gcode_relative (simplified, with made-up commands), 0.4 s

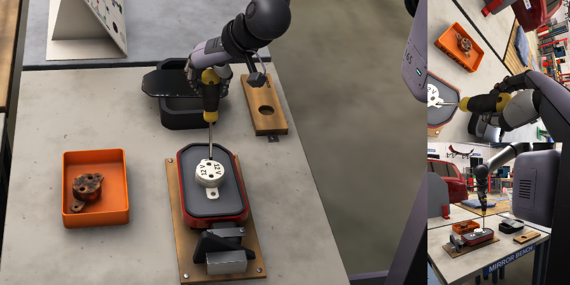R 460 -72 236, -13 -22 -97, 92 -38 -4, 25, tips 10 18 104, 21 55 105, 5 56 105, -8 36 47. Base. Camera 665 871 969, -17 -73 -67, -98 18 6

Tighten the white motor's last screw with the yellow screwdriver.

G91 G1 X-0.2 Y2.9 Z0.7 A0.1 B-0.3 C49.2 S10.2
